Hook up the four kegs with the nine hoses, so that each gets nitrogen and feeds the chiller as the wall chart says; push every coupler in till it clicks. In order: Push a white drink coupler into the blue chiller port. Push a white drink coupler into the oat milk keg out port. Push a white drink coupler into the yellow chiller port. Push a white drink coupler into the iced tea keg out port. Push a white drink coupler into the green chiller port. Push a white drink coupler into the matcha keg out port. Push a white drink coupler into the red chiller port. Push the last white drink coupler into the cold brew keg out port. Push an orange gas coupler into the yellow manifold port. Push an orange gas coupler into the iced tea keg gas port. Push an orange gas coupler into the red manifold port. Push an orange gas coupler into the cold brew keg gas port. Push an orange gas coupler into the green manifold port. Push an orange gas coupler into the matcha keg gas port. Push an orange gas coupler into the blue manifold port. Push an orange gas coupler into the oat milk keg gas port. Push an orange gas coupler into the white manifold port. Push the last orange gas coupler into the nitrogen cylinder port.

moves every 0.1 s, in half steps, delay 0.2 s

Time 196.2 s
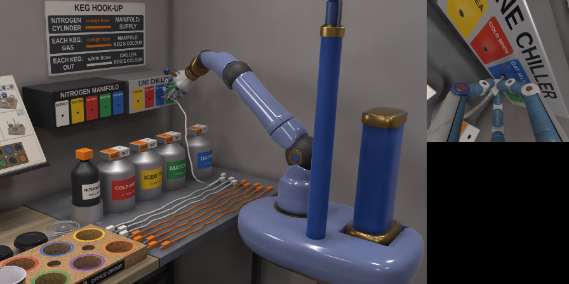C514 R453583765436564543526465590009t500485645i507502642m487508645e520548662

hold
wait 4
Rt499512494i499500500m512486491
R498498500
R498498500500498500500
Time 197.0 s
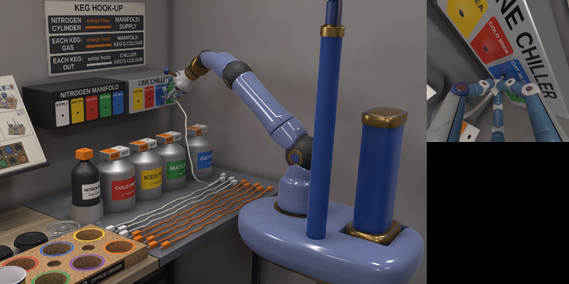C514 R453583765436564543526465590009t500485645i507502642m487508645e520548662

R498500502
R495500503
R491500505
R491498505
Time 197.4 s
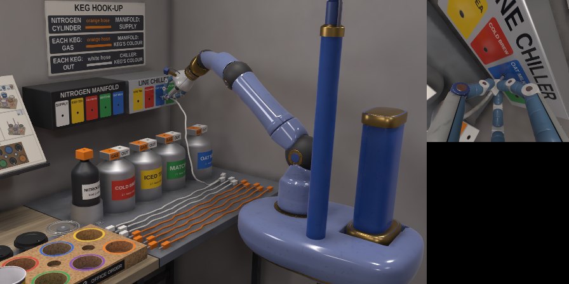C514 R453583766436564542525465590009t500485645i507503642m487508645e520549663

R493498503t499513493i498499499m513486490
Rt499512493
Rt499514493i496498498m515484489
Rt499516492i494497497m516483487
